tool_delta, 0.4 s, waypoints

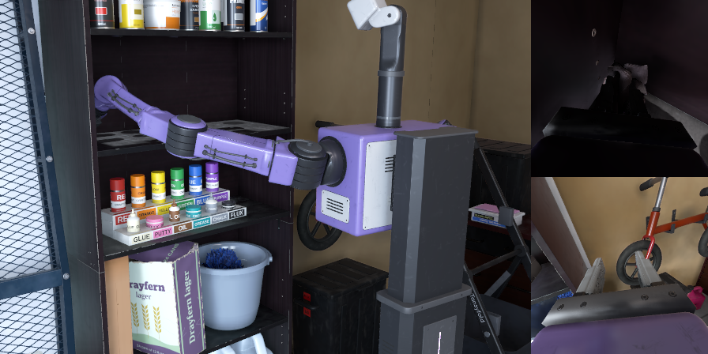R 268 468 1961, -38 0 92, 92 0 38, 55. L -577 244 1721, -74 55 38, 46 0 89, 23. Base. Camera 1422, 0 22 98, 100 0 0

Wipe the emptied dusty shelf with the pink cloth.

R499496503500500500500 L497500504500499500491 B500500500
